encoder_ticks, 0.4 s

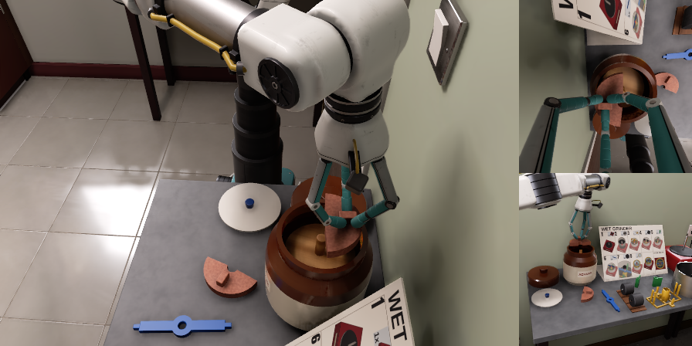R joints 107 -15 -102 40 -63 87 -14, 560 269 227, -5 11 -99, -38 -92 -8, 13, tips 0 -12 198, 9 4 198, -15 8 200. Torso joints 329. Camera 949 233 703, -68 -16 -72, -22 98 -2
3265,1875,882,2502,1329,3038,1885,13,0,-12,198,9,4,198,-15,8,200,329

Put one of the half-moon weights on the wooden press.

3218,1879,868,2511,1311,3002,1860,0,0,-9,198,4,5,196,-5,2,197,329
